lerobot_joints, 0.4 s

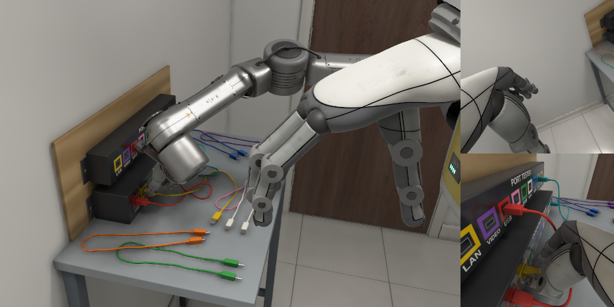R joints 91 23 -94 56 -120 95 -14, 776 -120 51, 56 -10 -83, -18 -98 0, 3, tips 16 37 133, 17 65 135, 7 48 68, -11 47 60. L joints 100 109 -66 109 -77 82 -154, 462 403 396, 0 0 -100, -100 0 0, 104, tips 9 10 133, 25 -112 135, 6 -113 135, -11 -113 131. Torso joints 674. Base. Camera 535 696 585, 6 -89 -46, -100 -8 4
{"right_j1.pos": 91.3, "right_j2.pos": 22.6, "right_j3.pos": -94.3, "right_j4.pos": 56.5, "right_j5.pos": -119.8, "right_j6.pos": 95.3, "right_j7.pos": -14.3, "right_grip.pos": 3, "right_thumb_x.pos": 16.4, "right_thumb_y.pos": 37.3, "right_thumb_z.pos": 133.3, "right_index_x.pos": 16.8, "right_index_y.pos": 65.2, "right_index_z.pos": 134.9, "right_middle_x.pos": 7.3, "right_middle_y.pos": 48.4, "right_middle_z.pos": 67.8, "right_ring_x.pos": -10.8, "right_ring_y.pos": 47.0, "right_ring_z.pos": 60.0, "left_j1.pos": 100.5, "left_j2.pos": 109.3, "left_j3.pos": -65.9, "left_j4.pos": 109.1, "left_j5.pos": -77.3, "left_j6.pos": 82.2, "left_j7.pos": -153.6, "left_grip.pos": 100, "left_thumb_x.pos": 8.8, "left_thumb_y.pos": 9.9, "left_thumb_z.pos": 133.1, "left_index_x.pos": 24.9, "left_index_y.pos": -112.5, "left_index_z.pos": 134.8, "left_middle_x.pos": 6.5, "left_middle_y.pos": -112.6, "left_middle_z.pos": 135.3, "left_ring_x.pos": -11.4, "left_ring_y.pos": -113.2, "left_ring_z.pos": 131.3, "t1.pos": 674.3, "forward.pos": 0.0, "left.pos": 0.0, "turn_left.pos": 0.0}

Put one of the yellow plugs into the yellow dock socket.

{"right_j1.pos": 93.1, "right_j2.pos": 24.2, "right_j3.pos": -93.8, "right_j4.pos": 61.1, "right_j5.pos": -118.0, "right_j6.pos": 98.9, "right_j7.pos": -11.7, "right_grip.pos": 5, "right_thumb_x.pos": 15.9, "right_thumb_y.pos": 35.5, "right_thumb_z.pos": 132.7, "right_index_x.pos": 16.8, "right_index_y.pos": 67.7, "right_index_z.pos": 134.5, "right_middle_x.pos": 7.2, "right_middle_y.pos": 48.4, "right_middle_z.pos": 67.8, "right_ring_x.pos": -10.8, "right_ring_y.pos": 47.1, "right_ring_z.pos": 60.0, "left_j1.pos": 100.5, "left_j2.pos": 109.3, "left_j3.pos": -65.9, "left_j4.pos": 109.1, "left_j5.pos": -77.3, "left_j6.pos": 82.2, "left_j7.pos": -153.6, "left_grip.pos": 100, "left_thumb_x.pos": 8.8, "left_thumb_y.pos": 9.9, "left_thumb_z.pos": 133.1, "left_index_x.pos": 24.9, "left_index_y.pos": -112.5, "left_index_z.pos": 134.8, "left_middle_x.pos": 6.5, "left_middle_y.pos": -112.6, "left_middle_z.pos": 135.3, "left_ring_x.pos": -11.4, "left_ring_y.pos": -113.2, "left_ring_z.pos": 131.3, "t1.pos": 674.4, "forward.pos": 0.0, "left.pos": 0.0, "turn_left.pos": 0.0}
